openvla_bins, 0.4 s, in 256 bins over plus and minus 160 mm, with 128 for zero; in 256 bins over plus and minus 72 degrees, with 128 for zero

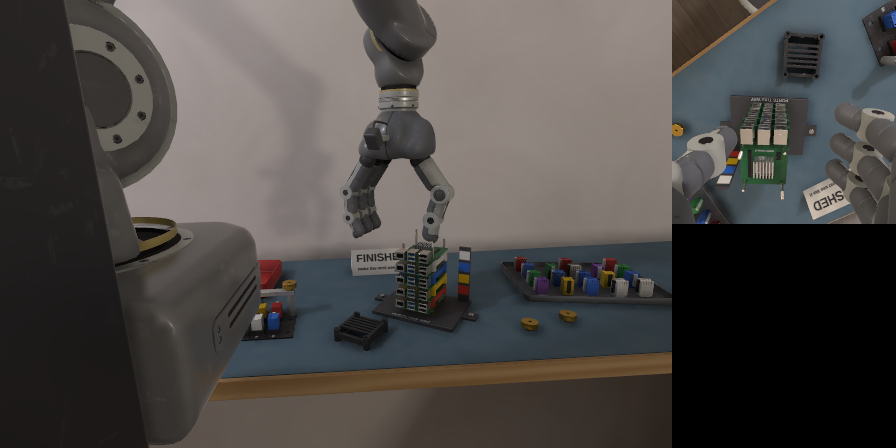R 98 0 602, 2 97 24, -84 -11 53, 87, tips 0 -56 176, 30 54 178, 0 54 178, -30 54 178. Base. Camera 310, -4 -97 -23

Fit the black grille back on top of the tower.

87 189 113 127 129 126 148 128 128 128 128 128 128 128 128 128 128 128 128 128 128 128
